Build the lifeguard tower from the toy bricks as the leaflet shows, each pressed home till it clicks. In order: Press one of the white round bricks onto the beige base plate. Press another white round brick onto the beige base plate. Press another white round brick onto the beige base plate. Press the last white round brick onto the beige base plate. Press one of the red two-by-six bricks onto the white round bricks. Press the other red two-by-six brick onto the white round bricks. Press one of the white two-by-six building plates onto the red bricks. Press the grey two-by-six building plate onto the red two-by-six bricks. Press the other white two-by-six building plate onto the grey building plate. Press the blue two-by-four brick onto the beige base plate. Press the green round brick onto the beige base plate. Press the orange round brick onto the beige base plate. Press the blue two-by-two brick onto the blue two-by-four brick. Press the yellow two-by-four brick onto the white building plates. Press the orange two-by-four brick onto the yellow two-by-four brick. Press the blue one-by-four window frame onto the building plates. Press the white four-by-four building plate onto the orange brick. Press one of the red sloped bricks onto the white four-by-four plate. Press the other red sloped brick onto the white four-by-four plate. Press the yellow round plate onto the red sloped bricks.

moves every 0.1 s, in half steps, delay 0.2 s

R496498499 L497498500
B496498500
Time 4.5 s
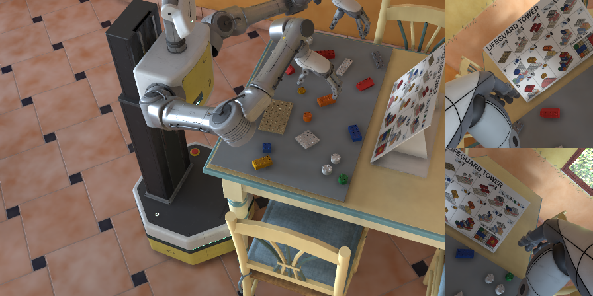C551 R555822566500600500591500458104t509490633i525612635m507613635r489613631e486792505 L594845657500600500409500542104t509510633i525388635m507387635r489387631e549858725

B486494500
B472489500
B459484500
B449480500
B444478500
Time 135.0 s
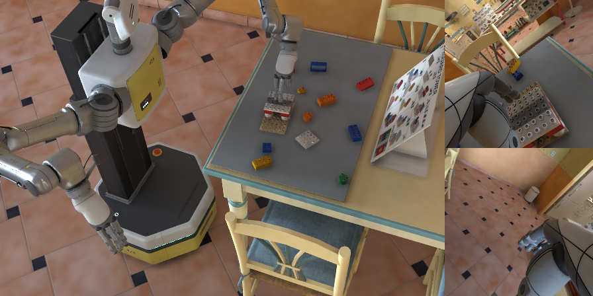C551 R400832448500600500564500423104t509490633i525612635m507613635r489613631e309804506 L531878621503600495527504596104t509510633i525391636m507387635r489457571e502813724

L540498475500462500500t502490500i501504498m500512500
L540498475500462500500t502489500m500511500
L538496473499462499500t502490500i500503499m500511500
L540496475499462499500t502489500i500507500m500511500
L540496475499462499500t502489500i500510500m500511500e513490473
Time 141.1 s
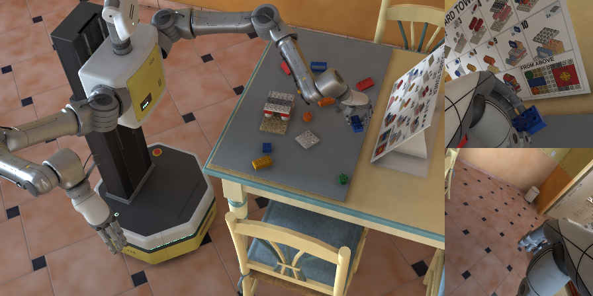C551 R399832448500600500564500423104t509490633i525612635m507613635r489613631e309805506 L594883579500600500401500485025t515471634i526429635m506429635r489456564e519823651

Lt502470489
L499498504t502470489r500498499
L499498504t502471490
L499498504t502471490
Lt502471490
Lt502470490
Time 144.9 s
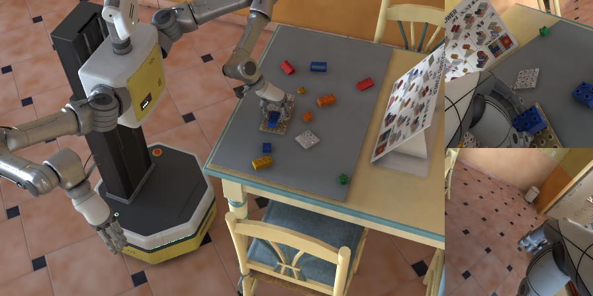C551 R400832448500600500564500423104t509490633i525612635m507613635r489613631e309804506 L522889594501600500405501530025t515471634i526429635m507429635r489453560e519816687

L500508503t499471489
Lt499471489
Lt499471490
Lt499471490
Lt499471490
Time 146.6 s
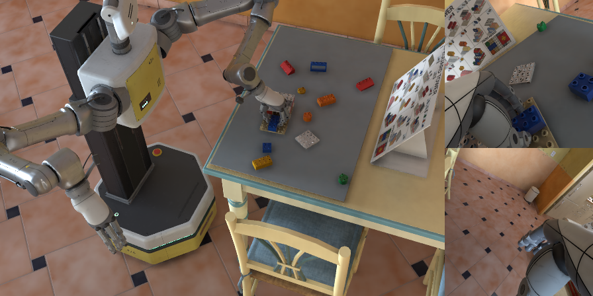C551 R399832448500600500564500423104t509490633i525612635m507613635r489613631e310804506 L522894594502600499405502530025t515470633i524430635m507429635r489453560e520820686

Lt506456480
L500516503t505459483i499522493m499520492
L500502503t504462484i499520493m499519492
L499496504t502480494i499510497m500510496
Lt500499500i499500500m500501500
L497498503t500500499i499500500m500500499
Lt500500499i499499500m500499500
hold
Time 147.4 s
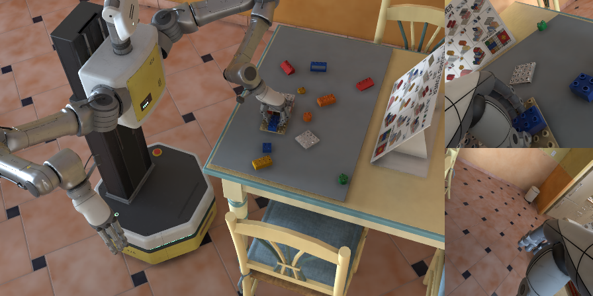C551 R400832448500600500564500423104t509490633i525612635m507613635r489613631e310805506 L522894594501600499404501530026t515472634i525429635m507429635r489453560e520819686

Lt500499500i499499500m500499500
Lt499503500i499495500m500496500
Lt499505501i500493500m500493500r500502505
Li501495500m500495500r500503507
Lt500502501m500498500r500503507
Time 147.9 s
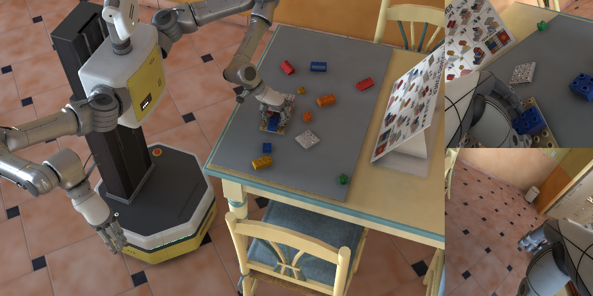C551 R400832448500600500564500423104t509490633i525612635m507613635r489613631e309804506 L522894594501600499404501530033t514475633i524425635m507425635r489453560e520819686

L500492503t500499500r500501506
L500482503r500500506
L500466503r500500504
L499454501r500500501e492464503
L499458501
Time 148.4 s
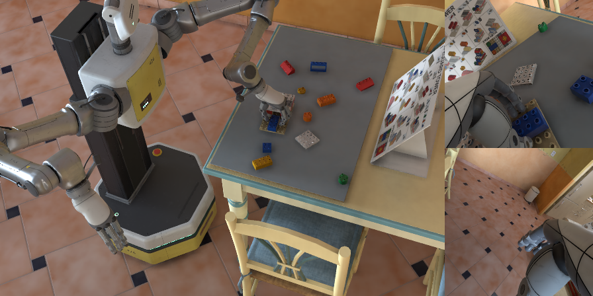C551 R400832448500600500564500423104t509490633i525612635m507613635r489613631e309804506 L522892594501600499404501530039t514477634i525422635m507422635r489456571e519818686

L499476501
hold
hold
hold
hold
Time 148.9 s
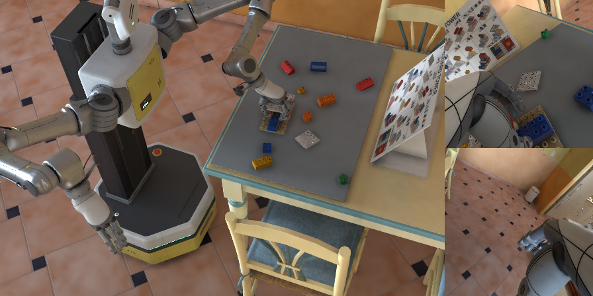C551 R400832448500600500564500423104t509490633i525612635m507613635r489613631e309804506 L522885594501600499404501530039t514477634i525422636m507422635r489457571e518812687

hold
Lt500503501i500495501m499504498
Lt498513502i498484502m498518486
Lt496525501i495475501m499530465
Lt496528498i493474498m500525455
Lt497521497i493482497m501512462
Lm501502479
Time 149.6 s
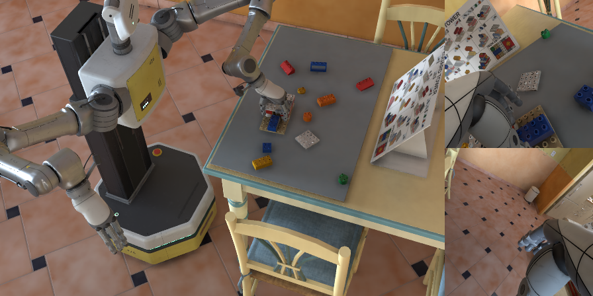C551 R400832448500600500564500423104t509490633i525612635m507613635r489613631e309804506 L522885594501600499404501530055t511495636i522401638m505447611r489457571e518813687

Li498497499
hold
L503498500t501496501i500502501m500500499
L517498480500504500500t501493501i500506501
L535498456500506500500t502490501i500509501
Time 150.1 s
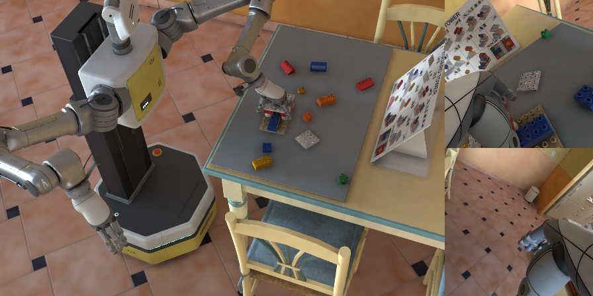C551 R400832448500600500564500423104t509490633i525612635m507613635r489613631e309804506 L522885594501600499404501530073t509510633i516388634m507453581r489457571e518813687

L554498435500510500500t502490500i500510500
L565498424500512500500t502490500i500510500e507506442
L567496420499512499500t502491500i500510500
L567494420499512499500t502490500i500511500
L567496420499512499500t502490500i500511500
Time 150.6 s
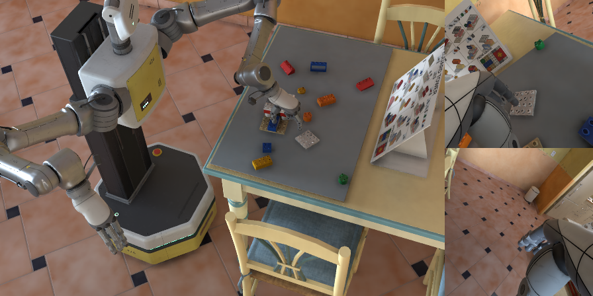C551 R400832448500600500564500423104t509490633i525612635m507613635r489613631e309804506 L534885579500600500407500537051t511495634i516403636m507453580r489457571e519814678

L568496418499512499500t502490500i500510500e500514429
L568496418497512497500t502492500i500504500e497516424
L567494417497512497500t500498500i499504500e493516422
L567496417497512497500t500499500i500502500
L568494418497512497500t500499500
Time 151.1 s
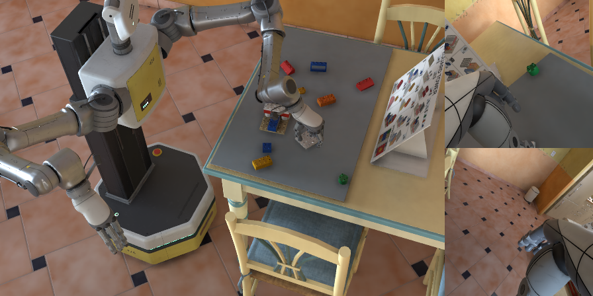C551 R400832448500600500564500423104t509490633i525612635m507613635r489613631e309804506 L552885558500600501411499546031t513481634i517416636m507453580r489457571e520817660

L568496418499512499500t500500499i501503500
L565496421499512499500t500493499i500509498m500500498r500500499
L557496429497510497500t499500500i500501500m500501500r500500501
L550494442496508496500t500499501i499498500m500500501r500500501
L537496458497506497500m500500501r500500501
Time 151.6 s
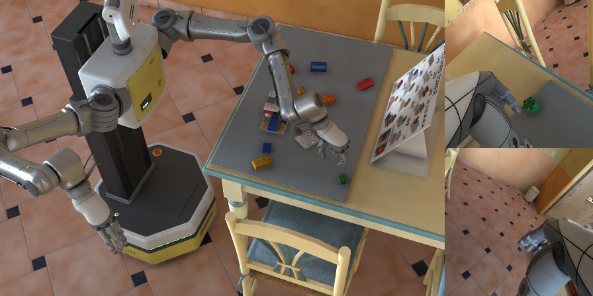C551 R400832448500600500564500423104t509490633i525612635m507613635r489613631e309804506 L569884536499600501417498556024t514479633i517423635m507453579r489456571e515824636

L526496472499506496500
L513498484
hold
hold
hold
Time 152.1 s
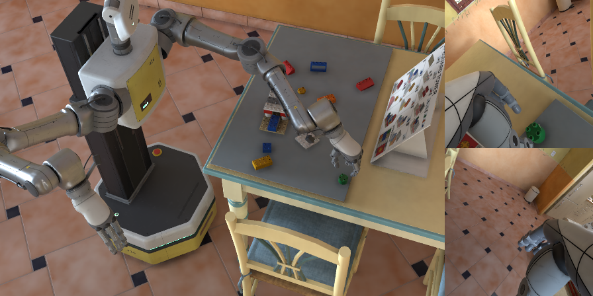C551 R400832448500600500564500423104t509490633i525612635m507613635r489613631e309804506 L577884527500600500420500560027t514479634i516419635m507453580r489457572e505831617

hold
hold
L496498504
hold
hold
hold
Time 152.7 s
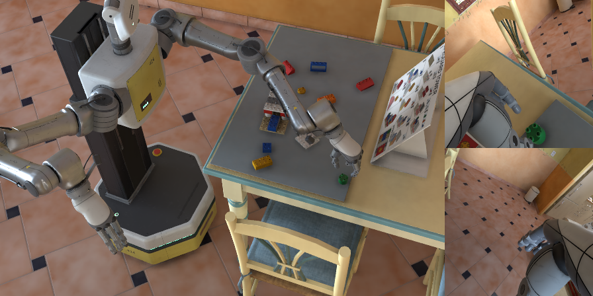C551 R400832448500600500564500423104t509490633i525612635m507613635r489613631e309804506 L577884527501600500420500560027t514479634i516419635m507453580r489457572e505831617

L497526506499500501500
L494552506500500503500
L496556504
L497536503e493518487
L496520504
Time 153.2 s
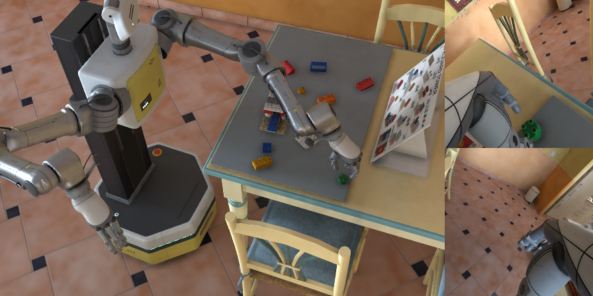C551 R400832448500600500564500423104t509490633i525612635m507613635r489613631e309805506 L576889528499600500420500560027t514479634i516419635m507453580r489457572e506834617

L496508504
hold
hold
Lt500496500i500502500
Lt501493500i500505500
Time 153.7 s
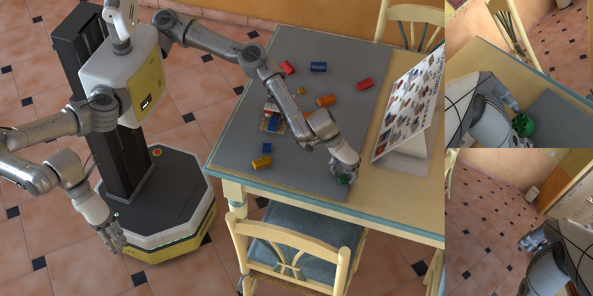C551 R400832448500600500564500423104t509490633i525612635m507613635r489613631e309804506 L576895528499600500420499560027t514479634i516419635m507453580r489457572e505837616

Li500505500
Lt501494500i500505500
Lt501495500i500505500
Lt501495500i500505500
Lt500500499i500503500
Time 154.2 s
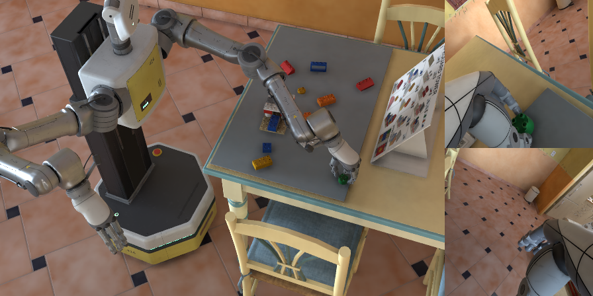C551 R400832448500600500564500423104t509490633i525612635m507613635r489613631e309804506 L576895528499600500420499560017t515472635i516424636m507453580r489457572e505837616

Lt501493498i501508498m500500499r500500499
Lt501485496i502515496m500500497r500500497
Lt502479494i503520494m500500496
L499496504t502480494r500500497
L499490504t502480494m500500497r500500497
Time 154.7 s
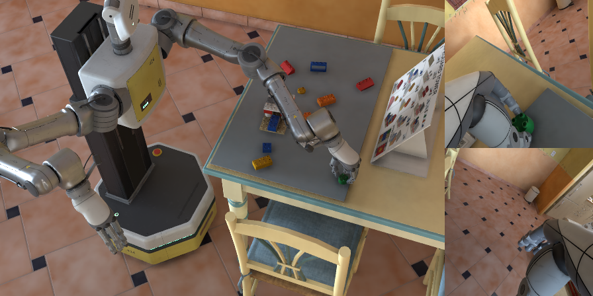C551 R400832448500600500564500423104t509490633i525612635m507613635r489613631e309804506 L576895528499600500420499560013t515470634i517427635m507453578r489456570e505837616

L497480503t502480494m500500497r500500497
L496468504t502481494i502520494m500500497r500500497
L496458504t502480494m500500497r500500497
L497450506t502480494m500500497r500499497
L497448506t502481494m500500497r500499497
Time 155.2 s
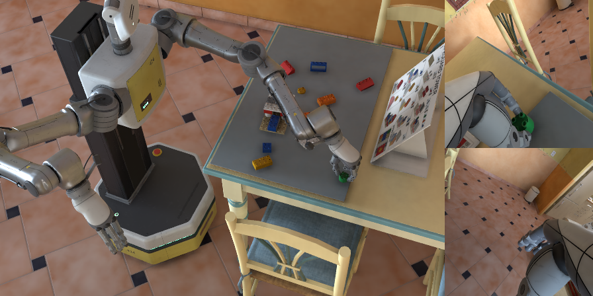C551 R400832448500600500564500423104t509490633i525612635m507613635r489613631e309804506 L576891527499600500420499559013t515469634i517427635m507453573r489456565e505835616

L497462506t502480494m500500497r500499497
Lt502480494m500499497r500499498
Lt502480494
Lt502480494m500499499r500498499
L494498506500502500500t501480494
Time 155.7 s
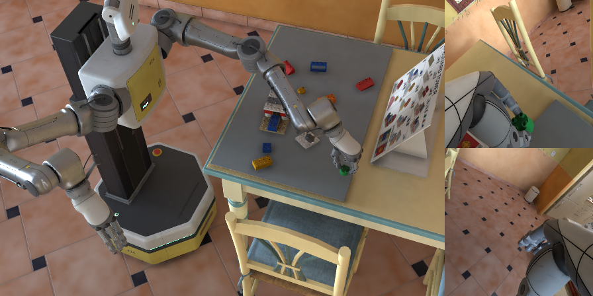C551 R400832448500600500564500423104t509490633i525612635m507613635r489613631e309804506 L576883528499600500420499560013t515469634i516427635m507452568r489455561e506830617

L479496524500512500500t501481494
L459496547499524499500t501480494
L442494566497532500500t501480494e558462626
R500496506500500500500 L433496572499536501500t501480494
L432494571500538503500t501481494
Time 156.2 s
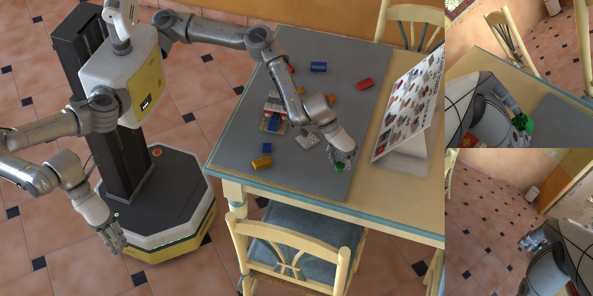C551 R400832448500600500564500423104t509490633i525612635m507613635r489613631e309804506 L571883533501600500427500568013t515469634i516427635m507452568r489453560e512827628

L432496568500538503500t501481494
L433496569500538503500t501481494
L435496571500538503500t501480494
L435496571501538504500t501481494e505488579
L435498571501538504500t501481494e501486575
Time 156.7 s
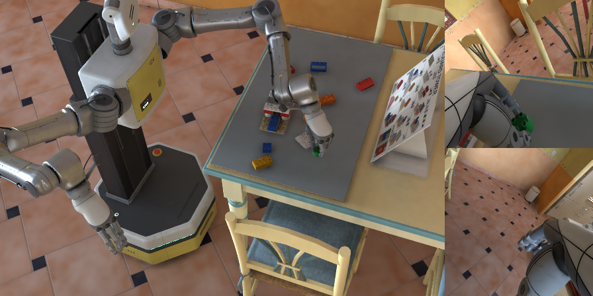C551 R400832448500600500564500423104t509490633i525612635m507613635r489613631e309805506 L554882550501600499453501588013t515469634i516427635m507452568r489453560e520821657

L433496569500538503500t501481494e498488572
L433496569500538503500t501481494
L433494569500540503500t501481494
L435496571500540503500t501481494
L435496571500538503500t501481494
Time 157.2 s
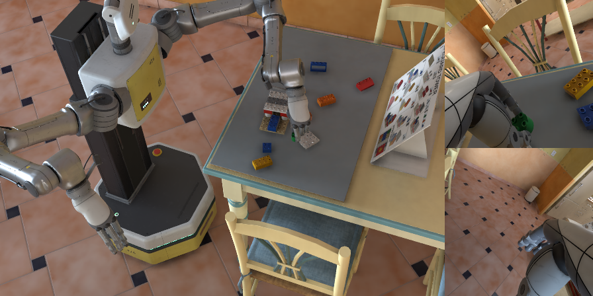C551 R400832448500600500564500423104t509490633i525612635m507613635r489613631e309804506 L537881568501600499484501599013t515469634i516427635m507452568r489453560e520818678

L433496569501538501500t501481494
L433496569501538501500t501481494e486494554
L435500568500538503500t501481494e484494552
L442508561500534503500t500481494e487502544
L452518551501528501500t500481494e491512537
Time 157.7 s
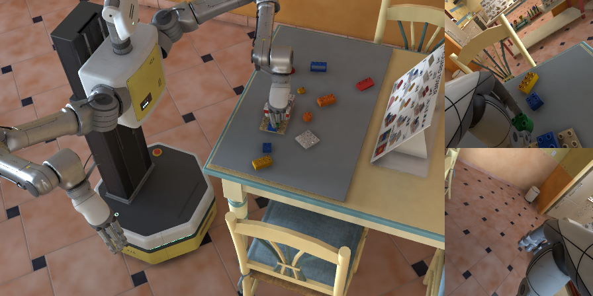C551 R400832448500600500564500423104t509490633i525612635m507613635r489613631e309804506 L521881585501600499518501598013t515469634i516427635m507452568r489453560e517818695

L470528532501518501500t500481494
L489530514t500481494
R499498501 L499522504t500481494
Lt500481494
Lt500481494
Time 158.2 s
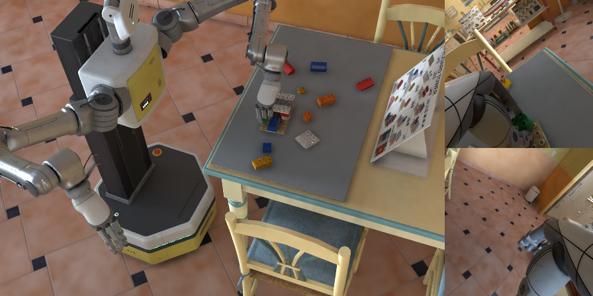C551 R400832448500600500564500423104t509490633i525612635m507613635r489613631e310804506 L513887594500600499534501594013t515469634i516427635m507452568r489453560e515820703

Lt500481494
Lt500481494
Lt500481494
Lt500481494
L500498500t500481494
Lt500481494
Lt500481494
Lt500481494
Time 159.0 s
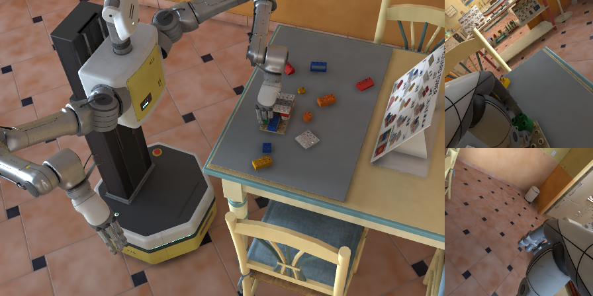C551 R400832448500600500564500423104t509490633i525612635m507613635r489613631e309804506 L513887593500600499534501594013t515469634i516427635m507452568r489453560e516821703

Lt500481494
L499502504t500481494
L499504504t500481494
L500514503t500481494
L501528501t500481494
L501532501t499481494
L500522503t499481494
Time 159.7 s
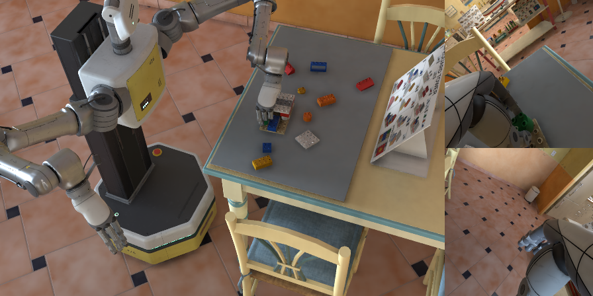C551 R400832448500600500564500423104t509490633i525612635m507613635r489613631e309804506 L513889593500600499534501594013t515469634i516427635m507452568r489453560e516822703

L499510501t499481494
Lt499481494
Lt499481494
Lt499480494
Lt499480494
L499502504t501471490i505528490
L499506504t502468488i506532487
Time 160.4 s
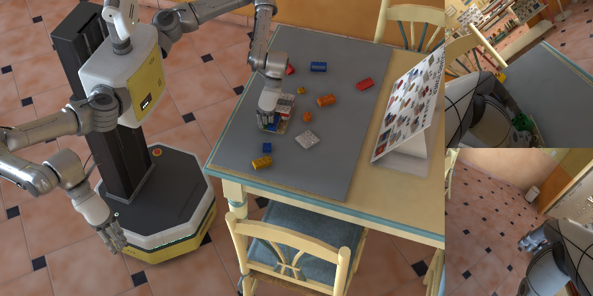C551 R400832448500600500564500423104t509490633i525612635m507613635r489613631e310804506 L513893593500600499534501594013t515469634i516427635m507452568r489453560e517824702

L499510501t501467487i505533486
L499512501t502467487
L500516503t502467487i506532487
L499518504t502467487
L497516503t502468488
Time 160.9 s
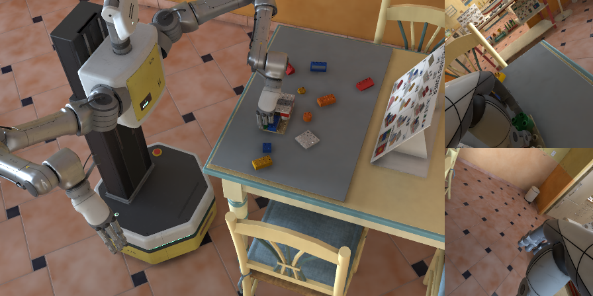C551 R399832448500600500564500423104t509490633i525612635m507613635r489613631e310804506 L513894593500600499534501594013t515469634i519428635m507452568r489453560e517825702

Lt503467487
Lt504467487
Lt504467487
Lt504467487
L499510504t503470489i505528489
L499502504t503473491i505526491
L499498504t501486496i502514496
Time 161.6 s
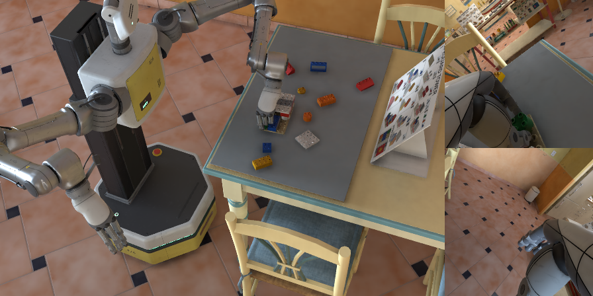C551 R399832448500600500564500423104t509490633i525612635m507613635r489613631e310804506 L513894593500600499534501594013t515469634i516428635m507452568r489453560e517825702

L499498504t500500499i499500500
L497498503t500501500
Li499500500
Lt500501500
Li500499500
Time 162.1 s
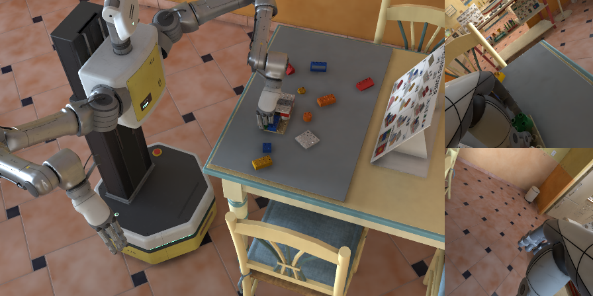C551 R400832448500600500564500423104t509490633i525612635m507613635r489613631e310805506 L513894593500600499534501594016t515471634i516426635m507452568r489453560e517825702

Lt500502500i501497500
hold
Li500499500
Lt500502500m500501505r500502504
L500492503m500501506r500503507
L500482503m500500506r500503507e499488499
L500470503m500500507r500501506e497480497
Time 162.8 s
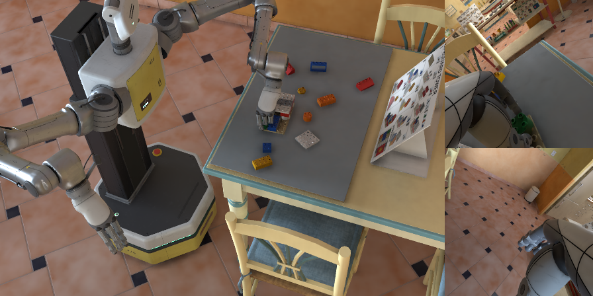C551 R400832448500600500564500423104t509490633i525612635m507613635r489613631e309804506 L513894593500600499534501594019t515474634i516424635m507452569r489454561e517825702

L499460501r500500504e497480497
L499454501m500501504r500500503e496478501
L499454501m500500502
L499464501m500500502
L500482503
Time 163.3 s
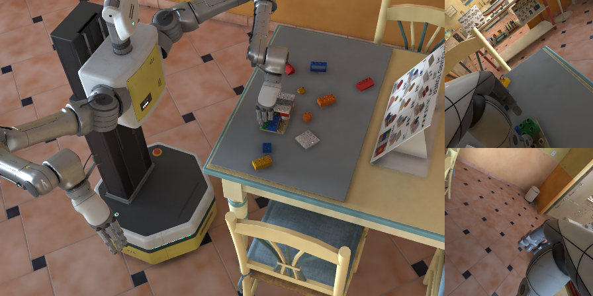C551 R400832448500600500564500423104t509490633i525612635m507613635r489613631e310805506 L513886593500600499534501594020t514475634i516424635m507453578r489456570e516820703

L500494503
hold
hold
L520484506500494500500t499504500i500496500
L545474511500486500500t499505500i500495500
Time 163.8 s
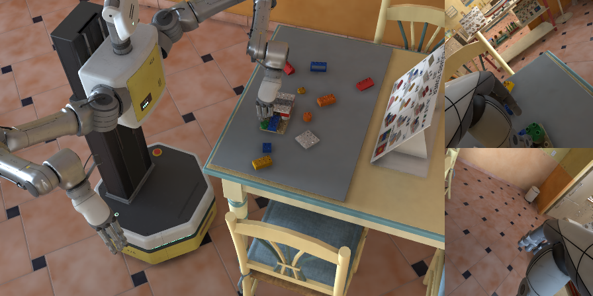C551 R400832448500600500564500423104t509490633i525612635m507613635r489613631e310805506 L513882593500600499534501594020t514475634i516424635m507453580r489457571e515818703

L578478519500476500500
L600492521500468500500
L612502524500464500500e499500504
L610508523501464499500e500500500
L598514521501470499500e504506493
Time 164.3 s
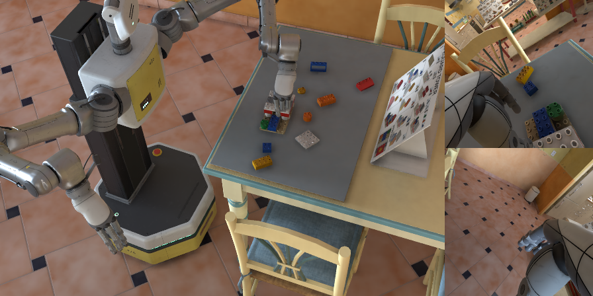C551 R400832448500600500564500423104t509490633i525612635m507613635r489613631e310805506 L530878597499600499516501599027t514479634i516419635m507453580r489457571e514818705

L579522517501474499500
L559524514500480497500
L541520510500486497500
L521512507
hold
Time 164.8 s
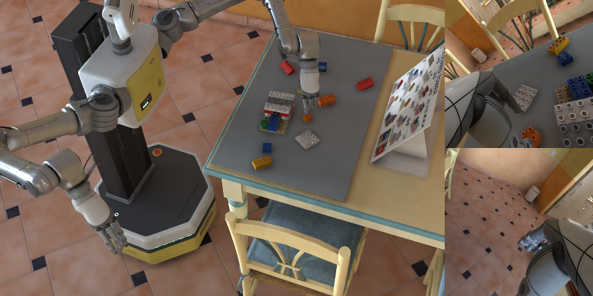C551 R400832448500600500564500423104t509490633i525612635m507613635r489613631e309804506 L552883601499600500493500600027t514480634i516419635m507453580r489457571e515820705

hold
L499498501
L499502501
L497526500
L497550500500498497500
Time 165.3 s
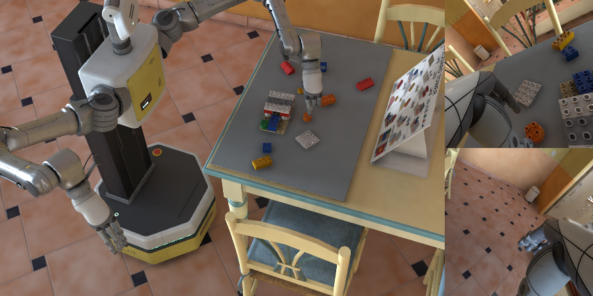C551 R400832448500600500564500423104t509490633i525612635m507613635r489613631e309804506 L554884601500600500491500600027t514480634i516419635m507453580r489457571e515820704

L499552501
L499536501
L499520501
L499512501
hold
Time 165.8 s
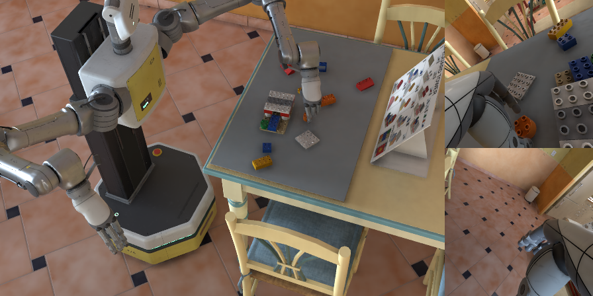C551 R400832448500600500564500423104t509490633i525612635m507613635r489613631e309804506 L553894601501600500490500599027t514480634i516419635m507453580r489457571e516825704

hold
Lt500498500i500502500
Lt501495500i500505500
hold
Li500505500
Lt500497500i500505500
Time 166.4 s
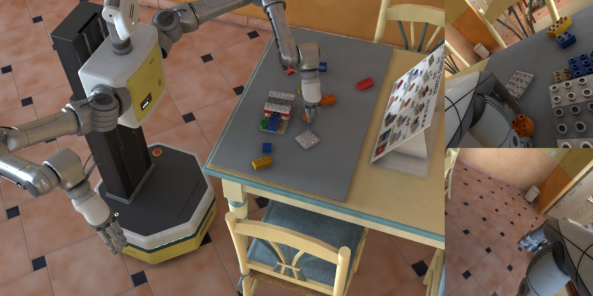C551 R400832448500600500564500423104t509490633i525612635m507613635r489613631e309804506 L553895601501600500490500599023t514477634i516421635m507453580r489457571e516826704

Lt500497500i500505500
Li500505500
Lt500497500i500505500
Lt499500500i500502500
L500492503t500492499i501508498m500500499r500500499
L500482503t501485496i502515495m500500496r500500497e499488499
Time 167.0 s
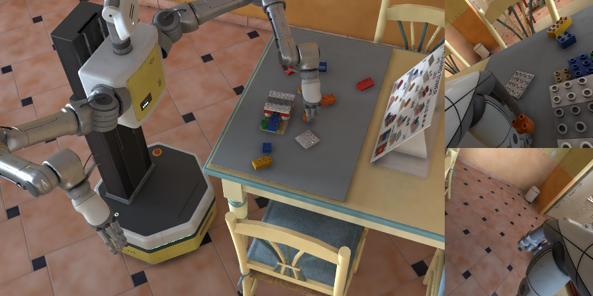C551 R400832448500600500564500423104t509490633i525612635m507613635r489613631e309804506 L553895601501600500490500599016t515473634i516428636m507453580r489457571e516826704

L499470501t502480495i503519494e499480496
L497460503t502480494m500500496r500500497
L497450503t502479494i503519494m500500497r500500497
L499446501t502480494m500500497r500500497
L499464501t502480495m500500497r500500497
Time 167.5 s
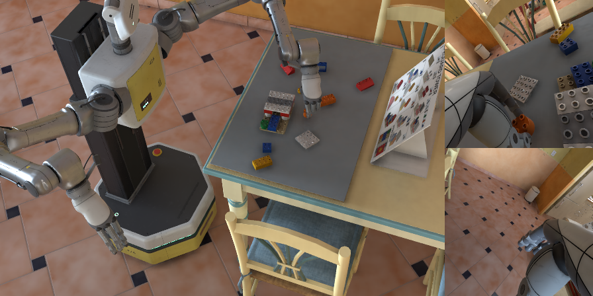C551 R400832448500600500564500423104t509490633i525612635m507613635r489613631e309804506 L553889601501600500490500599014t515472634i517430635m507453576r489456567e515822704

L500486503t502480495m500500497r500499497
Lt502480495m500500497r500499497
Lt502480494m500500497r500499497
L494496500500502500500t502480494m500500497r500499498
L476486490500510500500t502480494m500499498
